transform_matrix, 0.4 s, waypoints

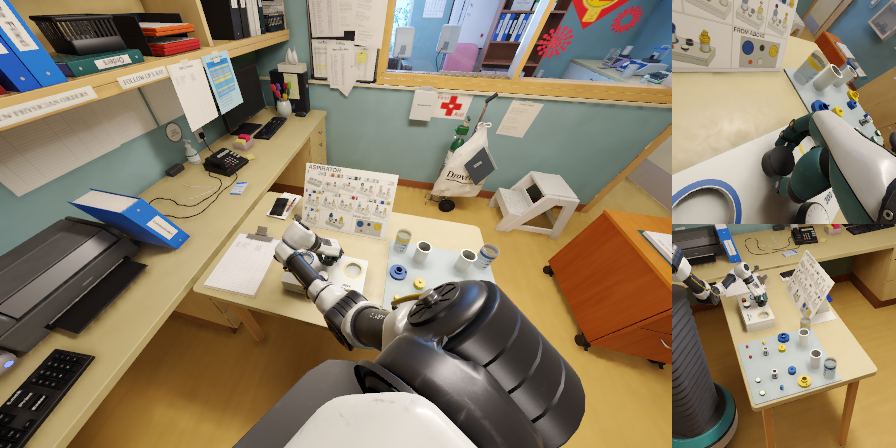R 451 -391 849, 0 0 -100, -39 -92 0, 32, tips 9 22 124, 25 69 125, 7 70 125, -10 43 56, -22 41 51. Base. Head -43 45. Camera 52 -60 1561, 52 -48 -71, -68 -73 0
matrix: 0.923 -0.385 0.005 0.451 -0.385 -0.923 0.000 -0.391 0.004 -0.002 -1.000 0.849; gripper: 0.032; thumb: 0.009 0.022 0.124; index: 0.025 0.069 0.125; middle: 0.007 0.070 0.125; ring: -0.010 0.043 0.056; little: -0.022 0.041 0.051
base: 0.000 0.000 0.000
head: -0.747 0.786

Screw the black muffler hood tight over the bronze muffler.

matrix: 0.917 -0.398 0.002 0.450 -0.398 -0.917 0.001 -0.390 0.001 -0.002 -1.000 0.850; gripper: 0.036; thumb: 0.010 0.019 0.124; index: 0.025 0.072 0.125; middle: 0.006 0.072 0.126; little: -0.021 0.041 0.051
